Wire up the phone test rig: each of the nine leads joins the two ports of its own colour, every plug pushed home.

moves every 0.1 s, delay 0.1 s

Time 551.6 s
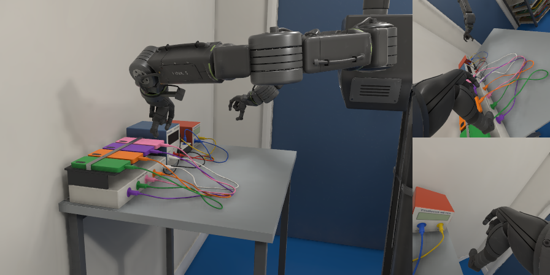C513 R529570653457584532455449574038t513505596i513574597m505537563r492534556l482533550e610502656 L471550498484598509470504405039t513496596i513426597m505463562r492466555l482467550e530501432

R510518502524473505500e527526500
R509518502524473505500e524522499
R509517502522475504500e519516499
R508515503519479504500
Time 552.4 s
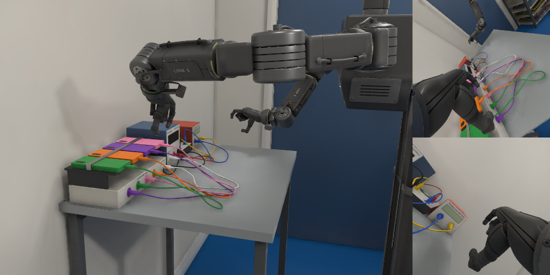C513 R532579654435566538437425522038t513505596i513574597m505537563r492534556l482533550e620511655 L471550497485598509470504405039t513496596i513426597m505463562r492466555l482467550e530501432

hold
hold
hold
hold
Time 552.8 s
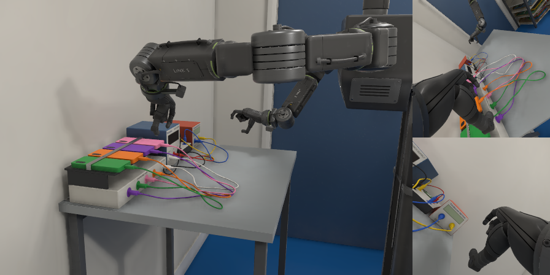C513 R532579654435566538437425522038t513505596i513574597m505537563r492534556l482533550e620511655 L471550497485598509470504405039t513496596i513426597m505463562r492466555l482467550e530501432

hold
hold
hold
hold
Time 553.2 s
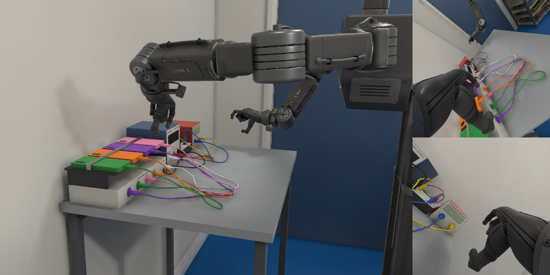C513 R532579655435566538437425522038t513505596i513574597m505537563r492534556l482533550e620511655 L471550497485598509470504405039t513496596i513426597m505463562r492466555l482467550e530501432

hold
hold
hold
hold
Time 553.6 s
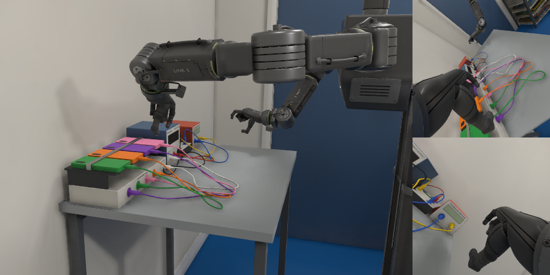C513 R532579655435566538437425522038t513505596i513574597m505537563r492534556l482533550e620511655 L471550497485598509470504405039t513496596i513426597m505463562r492466555l482467550e530501432

done
